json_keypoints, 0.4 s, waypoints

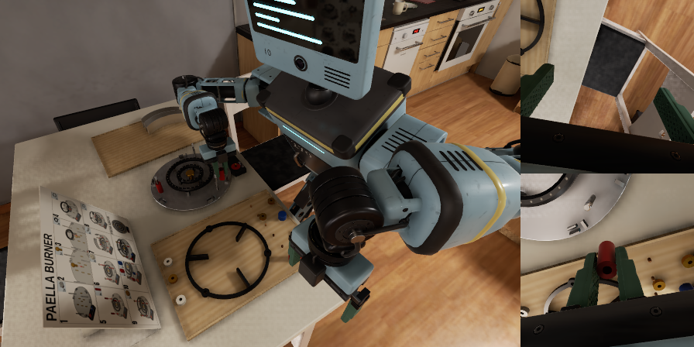R 346 -206 141, 1 1 -100, -98 18 -1, 19. L 465 336 354, 0 0 -100, 0 100 0, 110. Base. Camera 666 440 815, -44 -57 -70, -79 62 -1
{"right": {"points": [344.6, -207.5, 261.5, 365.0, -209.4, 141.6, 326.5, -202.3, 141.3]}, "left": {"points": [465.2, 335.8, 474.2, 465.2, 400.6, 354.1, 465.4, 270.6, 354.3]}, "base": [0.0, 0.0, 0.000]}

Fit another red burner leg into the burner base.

{"right": {"points": [350.6, -254.6, 259.8, 360.4, -256.6, 139.8, 340.7, -253.0, 139.8]}, "left": {"points": [465.1, 335.0, 474.2, 465.2, 400.1, 354.2, 465.2, 270.1, 354.1]}, "base": [-0.8, 0.4, 0.000]}
